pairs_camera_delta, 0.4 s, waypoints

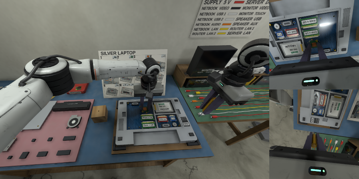R 315 88 438, 0 71 71, -6 -71 71, 17. L 60 100 555, 0 71 71, -100 4 -4, 26. Base. Head 0 45. Camera 1335, 0 -71 -71

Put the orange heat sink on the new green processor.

R: position x=+0 y=+0 z=+0 grip=-17 | L: position x=-26 y=-22 z=-33 rotation rx=-0.2 ry=+2.1 rz=+2.1 grip=+6 | base forward=+0 left=+0 turn_left=+0.0
